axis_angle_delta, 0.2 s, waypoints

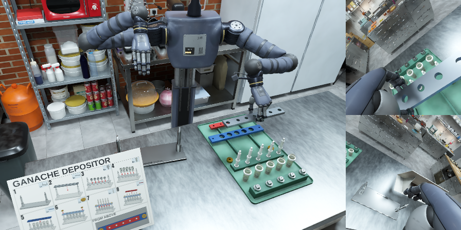R 380 -270 402, 0 0 -100, 100 0 0, 96, tips 15 -12 123, 21 106 124, 4 106 125, -13 107 122, -28 104 102. L 540 210 211, 0 0 -100, -97 -24 0, 38, tips 15 -20 124, 23 -73 125, 7 -73 125, -10 -42 56, -22 -42 51. Base. Camera 1414 -297 914, -79 12 -60, 13 99 2

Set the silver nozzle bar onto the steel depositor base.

right position: -0.1 -0.1 0.0; thumb: 0.0 0.0 0.0; ring: 0.0 0.0 0.0
left position: -0.1 0.0 0.2; gripper: 2.3; thumb: 0.3 -3.3 -1.1; index: -0.2 1.8 -0.4; middle: -0.1 1.6 -0.5; ring: 0.0 0.0 0.0; little: 0.1 0.0 0.0
base: 0.0 0.0 -2.2
